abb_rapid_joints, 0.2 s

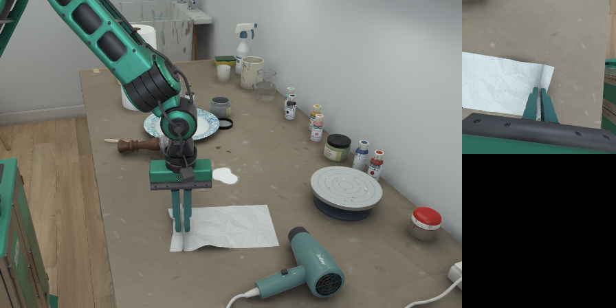R joints 4 27 -21 119 -12 34 -93, 730 -230 773, 0 0 -100, -97 24 0, 9. Camera 562 -934 1400, 32 80 -51, 94 -35 4
MoveAbsJ [4.3,27.1,-21.4,119.0,-11.9,34.4,-92.8], vmax, fine, tool0;
g_MoveTo 8.8;

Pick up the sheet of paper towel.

MoveAbsJ [4.4,27.4,-21.3,118.9,-12.0,34.2,-92.8], vmax, fine, tool0;
g_MoveTo 3.9;
